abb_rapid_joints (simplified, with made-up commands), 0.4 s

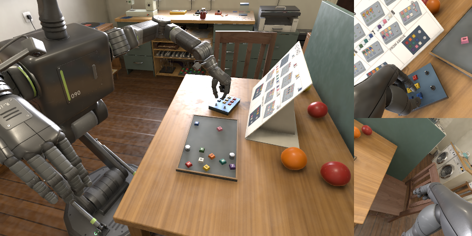R joints 103 73 -56 127 -96 98 -128, 409 -293 289, 0 0 -100, 100 0 0, 96, tips 15 -12 123, 21 106 124, 4 106 125, -13 107 122, -28 104 102. L joints 117 93 -121 115 64 -47 33, 441 440 48, 0 0 -100, -100 -2 0, 5, tips 15 -33 125, 15 -62 126, 6 -44 74, -9 -40 66, -22 -39 59. Torso joints 190. Camera 704 -387 560, -42 68 -60, 87 50 -4
T_ROB_R: MoveAbsJ [103.4,72.7,-56.3,127.3,-95.7,97.6,-128.5], v10, fine, tool0;
T_ROB_R: g_MoveTo 96.0;
T_ROB_R: Set_thumb [14.9,-12.0,123.1];
T_ROB_R: Set_index [21.1,105.6,124.2];
T_ROB_R: Set_middle [3.9,106.3,125.3];
T_ROB_R: Set_ring [-12.5,106.7,121.6];
T_ROB_R: Set_little [-28.1,104.4,102.2];
T_ROB_L: MoveAbsJ [117.2,93.1,-120.8,115.3,64.3,-46.7,33.4], v10, fine, tool0;
T_ROB_L: g_MoveTo 5.0;
T_ROB_L: Set_thumb [15.0,-32.6,124.6];
T_ROB_L: Set_index [15.3,-61.7,126.3];
T_ROB_L: Set_middle [6.4,-43.6,73.8];
T_ROB_L: Set_ring [-9.4,-39.9,66.2];
T_ROB_L: Set_little [-21.6,-38.8,59.4];
Set_torso [190.4];

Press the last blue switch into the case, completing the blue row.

T_ROB_L: MoveAbsJ [116.7,93.1,-121.0,115.4,63.1,-45.8,34.3], v10, fine, tool0;
T_ROB_L: g_MoveTo 0.0;
T_ROB_L: Set_thumb [14.9,-40.4,124.6];
T_ROB_L: Set_index [16.5,-51.6,125.3];
T_ROB_L: Set_middle [6.3,-43.7,74.1];
T_ROB_L: Set_ring [-9.5,-39.8,66.6];
T_ROB_L: Set_little [-21.2,-38.8,58.9];
